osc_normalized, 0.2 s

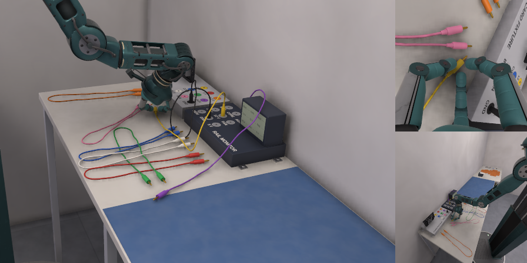R 484 -76 24, 46 45 -77, 88 -35 32, 18, tips 0 -17 152, 14 8 152, -15 9 152. Base. Camera -589 -1072 677, 71 54 -45, 63 -77 6

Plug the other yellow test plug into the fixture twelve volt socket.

[-0.002, 0.000, -0.030, 0.005, -0.001, -0.004, 0.76, 0.000, 0.000, 0.000, 0.000, 0.000, 0.000, 0.000, 0.000, 0.000, 0.000, 0.000, 0.000]
